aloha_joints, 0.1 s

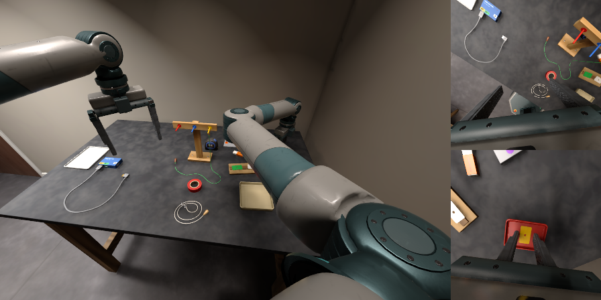R joints 83 13 95 76 96 85 80, 522 -701 871, 1 0 -100, 19 -98 0, 39. L joints 107 1 -91 68 106 -96 67, 646 -81 1124, 0 0 -100, 0 -100 0, 128. Torso joints 703. Base. Camera 127 -54 1440, 63 -46 -62, -59 -81 0
[1.865, 0.024, -1.586, 1.184, 1.844, -1.672, 1.173, 1.00, 1.453, 0.220, 1.662, 1.327, 1.677, 1.478, 1.393, 0.31, 0.703, 0.000, 0.000, 0.000]

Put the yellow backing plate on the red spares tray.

[1.865, 0.025, -1.586, 1.186, 1.844, -1.672, 1.174, 1.00, 1.510, 0.217, 1.618, 1.346, 1.631, 1.522, 1.384, 0.31, 0.703, 0.000, 0.000, 0.001]
